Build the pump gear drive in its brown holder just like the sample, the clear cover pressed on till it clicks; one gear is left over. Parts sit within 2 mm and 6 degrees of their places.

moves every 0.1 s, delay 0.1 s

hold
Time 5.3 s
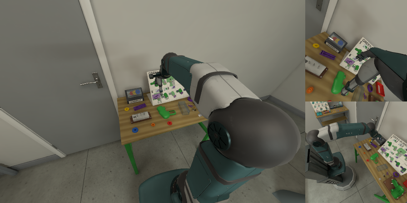C541 R506591386501600500480500598096t515488623i524605624m506606625e531533271 E488541

hold
Ri501500500
Ri502500500m501500500
Rm502500500
Rm502500500
hold
Ri501500500
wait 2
B500500502
B500500507
B500500515
B500500523
B500500530
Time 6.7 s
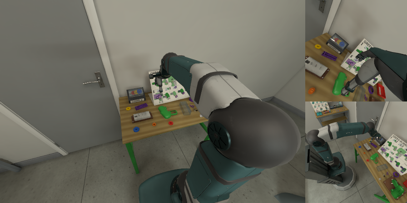C541 R506591386501600500480500598096t515488623i524605624m506606625e531534271 E488541

R499500500 B500500537
B500500544
B500500551
B500500557
B500500562
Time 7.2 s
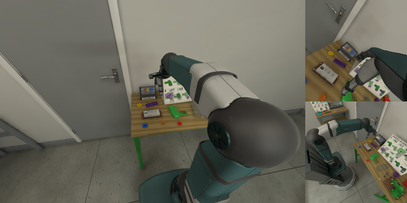C541 R506591386501600500480500598096t515488623i524605624m506606625e532534271 E488541

B500500567
B500500572
R499500499 B500500576
B500500580
B500500582
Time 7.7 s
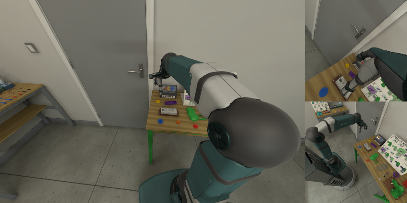C541 R506591386501600500480500598096t515488623i524605624m506606625e532533271 E488541

B500500584
B500500586
B500500587
B500500587
B500500587
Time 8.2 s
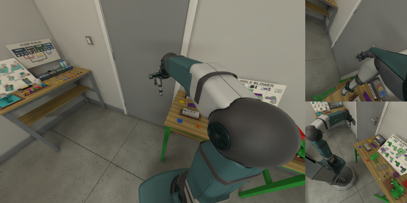C541 R506591386501600500480500598096t515488623i524605624m506606625e532533271 E488541

B500500586
B500500584
B500500582
B500500579
B500500575
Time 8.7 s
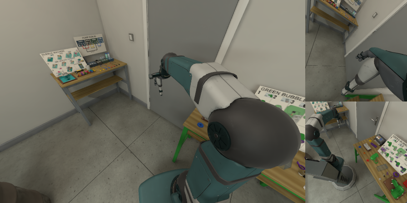C541 R506591386501600500480500598096t515488623i524605624m506606625e532533271 E488541

B500500570
B500500565
B500500559
R500500500 B500500554
B500500548
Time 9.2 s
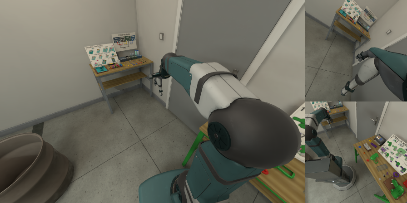C541 R506591386501600500480500598096t515488623i524605624m506606625e532533271 E488541

B500500541
R500500500 B500500534
R501500501 B500500527
B500500519
B500500512
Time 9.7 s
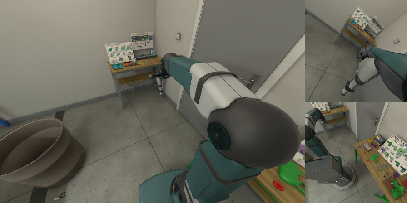C541 R506591386501600500480500598096t515488623i524605624m506606625e531533271 E488541

R501500500
B496500501
B490500498
B482500498
B476500498
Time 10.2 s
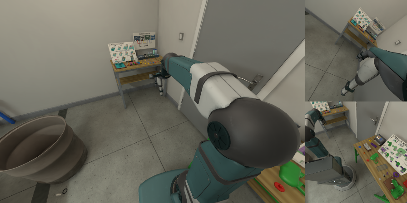C541 R506591386501600500480500598096t515488623i524605624m506606625e531533272 E488541

R500499499 B469500498
B463500498
B456500498
B451500498
B446500497
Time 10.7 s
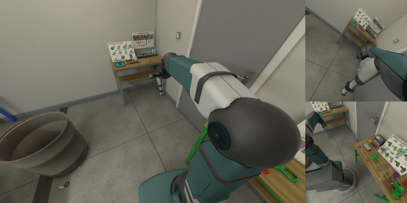C541 R506591386501600500480500598096t515488623i524605624m506606625e531533274 E488541

B441500497
B437500496
B433500496
B430500496
R500500500 B427500496
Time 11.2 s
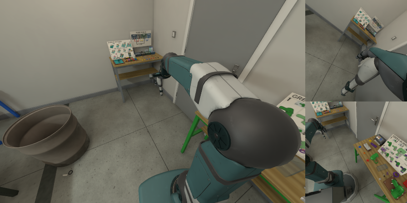C541 R506591386501600500480500598096t515488623i524605624m506606625e531533275 E488541

B426500496
B425501496
B425501496
B425500497
B425500498
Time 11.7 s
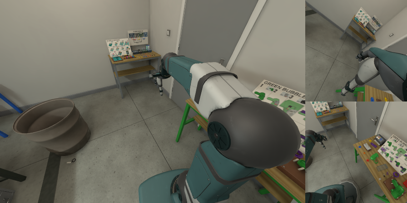C541 R506591386501600500480500598096t515488623i524605624m506606625e530534275 E488541

B427500497
B430500496
B433500497
B436500496
B440500497
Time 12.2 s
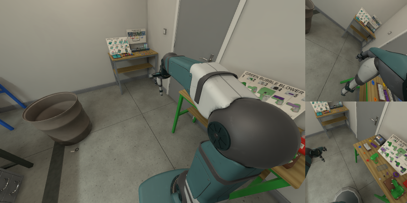C541 R506591386501600500480500598096t515488623i524605624m506606625e531533275 E488541

B445500497
B450500497
B456500497
B462500498
B468500498
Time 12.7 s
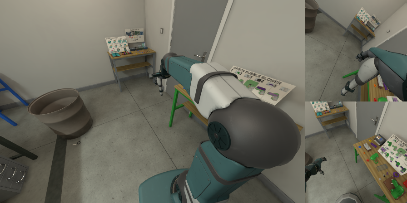C541 R506591386501600500480500598096t515488623i524605624m506606625e531534274 E488541

B474500499
B481500499
B488500500
hold
hold
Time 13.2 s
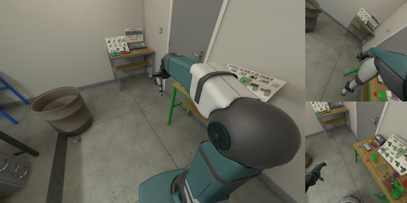C541 R506591386501600500480500598096t515488623i524605624m506606625e531534272 E488541

hold
hold
hold
R516504501500504500500t500511501i500485501m500488500
R532508503500508500500
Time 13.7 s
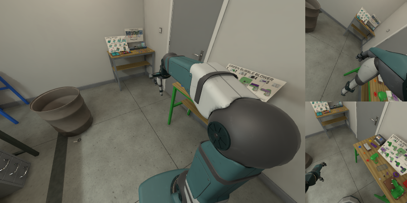C541 R507591386501600500481500598096t515488623i524605625m506606625e531533271 E488541

R545510503500511500500t500514501i500488500m500488500
R552511504500512500500t500512500i500489500m500488500
R556512504500513500500t500512500i500488500m500488500
R558513505500513499500t500511500i500488500m500488500
R559513505500513499500t500511500i500495500m500488500
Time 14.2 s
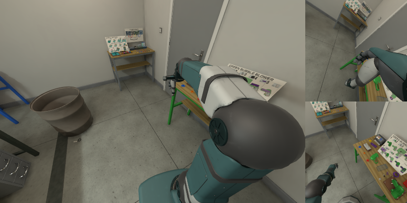C541 R531597388500600500502500600058t515509625i524581626m506584625e532533271 E488541

R560513504500513499500t500508500i500495500m500495500
R560512504500513499500t500503500m500496500
R560513503500512499500t500498500i500499500m500499500
R560513503500512499500t500506499i500496499m500495499
R560513504500512499500t500502500i500499500m500499500
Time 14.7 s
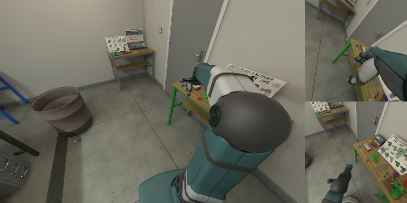C541 R560603390500600500524500597043t515517625i524575626m506575625e535534277 E488541

R559512504500512500500t500507499i500496499m500497499
R559513503500511499500t500499500i500502500m500501500
R559513503501510499500i500502500
R559513503501510499500
R559513503500510500500
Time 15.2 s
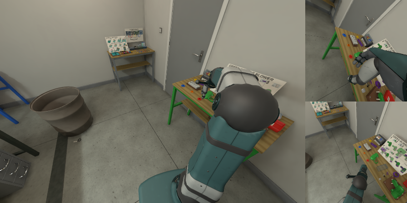C541 R589610393500600500543500590039t515520624i524574625m506574625e542536287 E488541

R559513503500510500500
R558513503501509499500
R558513503501508499500
R558512503500508499500
R558513504500508499500
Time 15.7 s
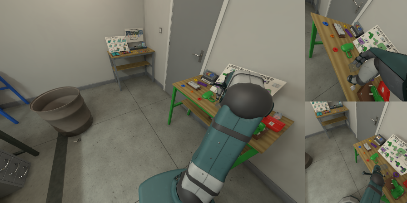C541 R618617395500600500557500582039t515520624i524574625m506574625e554542298 E488541

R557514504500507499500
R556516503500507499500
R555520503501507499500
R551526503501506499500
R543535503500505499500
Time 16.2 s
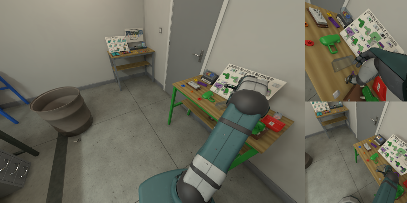C541 R646626397499600500568501574040t515519624i524574625m506574625e570555308 E488541

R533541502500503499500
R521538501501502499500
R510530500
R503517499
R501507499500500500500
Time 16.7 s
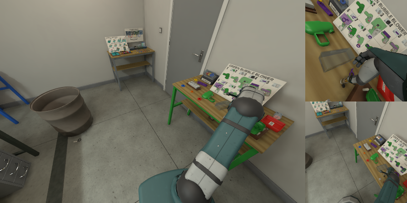C541 R658643398500600500571500571040t515519624i524574625m506574625e580567314 E488541

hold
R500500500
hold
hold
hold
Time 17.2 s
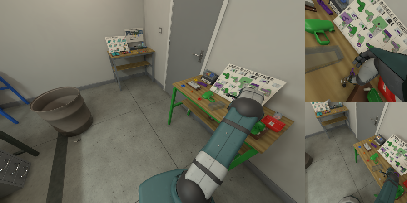C541 R659644398500600500571500571040t515519624i524574625m506574625e581568315 E488541

hold
R499501497t500505500i500496500m500496500
R497501493
R496502490500501500500i500496500m500496500
R495503489t500499500i500501500m501500500
R496507490t501509498i499496499m500496499
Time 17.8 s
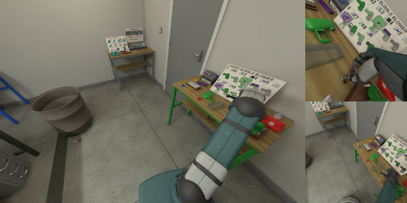C541 R657645395500600500571500570031t515524624i524570625m506570625e580566313 E488541

R497510492t500502500i500497500m500498500
R498515495t501512497i499494499m500494498
R499517498t499498501i500500501m500500501
R500515500t500508498i500497499m500496499
R500511500t499494502i501502501m500502502
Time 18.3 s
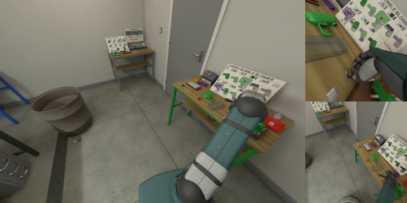C541 R656651392500600500571500570021t516530623i523567625m506566624e580565312 E488541

R500506500m500502501
Ri500502501
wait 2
Rt500506500i500494500m500495500
hold
Rt500506500i500494500m500494500
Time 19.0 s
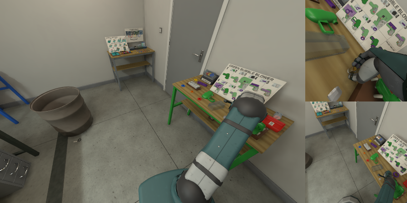C541 R656654392500600500571500570024t515527625i524567626m506567626e580566313 E488541

Rt500505500i500494500m500494500
Rt500505500i500494500m500494500
Rt500505500i500494500m500494500
Rt501504499i499498499m500498499
Rt501508497i499496498m500497498
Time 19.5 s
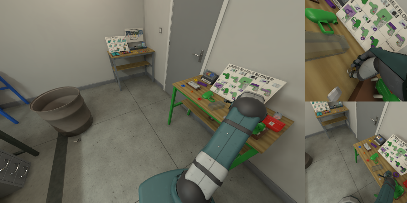C541 R656654392500600500571500570010t515533625i524559626m507559626e580566313 E488541

Rt501512496i499495498m499496497
Rt501511496
R500494500i499494498
R499484499t501509497
R498471494500501500500i498493497
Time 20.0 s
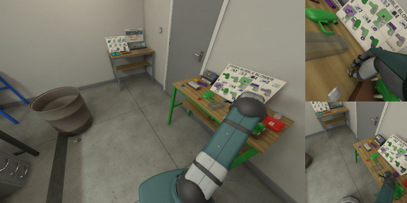C541 R656653392500600500571500570008t515535624i524559626m506558625e580566313 E488541

R497460488
R495456478500502500500
R492459467500503500500
R489466458500504500500
R488473452500505501500
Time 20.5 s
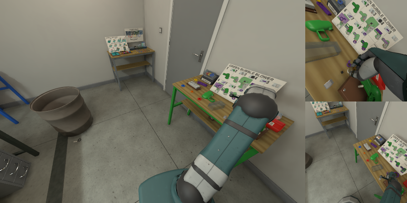C541 R654634383500600500573499568008t515535624i524559625m506558625e573554304 E488541

R487478450500506501500
R488482448499506501500
R489486453499505500500
R491490462499504500500
R495494475499503501500
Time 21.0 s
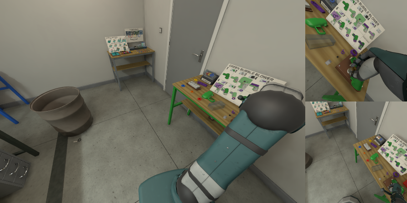C541 R647623359501600501580499560008t515535624i524559625m506558625e560541288 E488541

R498497488
hold
R501500498
hold
hold
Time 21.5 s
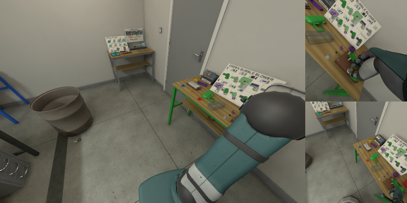C541 R646621352500600500581500558008t515535624i524559625m506558625e557539284 E488541

hold
R500499501 B502500501
B510500506
B521500514
R499501502 B532501522
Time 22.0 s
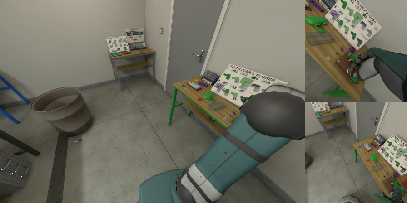C541 R646621352500600500581500558008t515535624i524559625m506558625e557539283 E488541

B542501529
B550502534
B558502539
R499500501 B563503543
Rt500509497m501498499 B567503545
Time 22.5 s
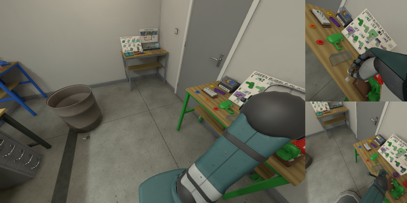C541 R646621352500600500581500558008t515535624i524559625m506558625e558539280 E488541

B569503547
B570503546
B567503545
B563503542
B557502538
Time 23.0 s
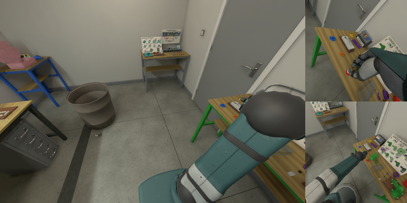C541 R646621352500600500581500558009t514535624i524559625m507559625e558539280 E488541

B551502533
B542501528
B532501522
B521501514
R501499498 B510501507
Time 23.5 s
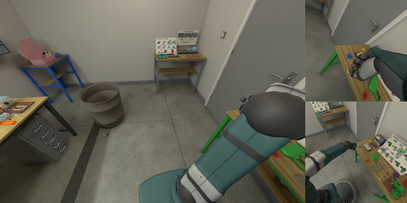C541 R646621352500600500581500558009t514535624i524559625m507559625e557539282 E488541

B505500499
B508500494
B515500488
B523500481
B531500474
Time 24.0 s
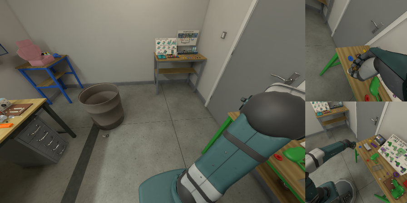C541 R646621352500600500581500558009t514535624i524559625m507559625e557539284 E488541

B537499468
R500501501 B544499462
B549498458
B555498454
R501500499 B560497450
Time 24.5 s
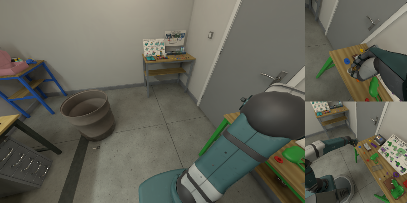C541 R646621352500600500581500558009t514535624i524559625m507559625e557539281 E488541

B564497447
B567496444
B571496442
B573496441
R500500501500500500500t502509498i499493498 B574496440
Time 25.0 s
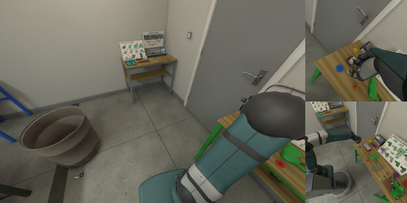C541 R646621352500600500581500558009t514535624i524559625m507559625e557539280 E488541

B575495439
B575495439
B574496442
B572496444
B570496444
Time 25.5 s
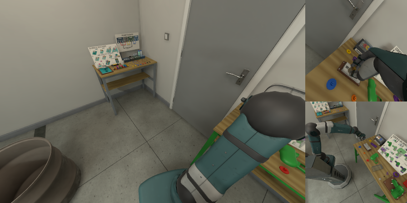C541 R646621352500600500581500558009t515535624i524559626m507559625e557539280 E488541

B568496445
B564496450
B559497453
B554497458
B549498462
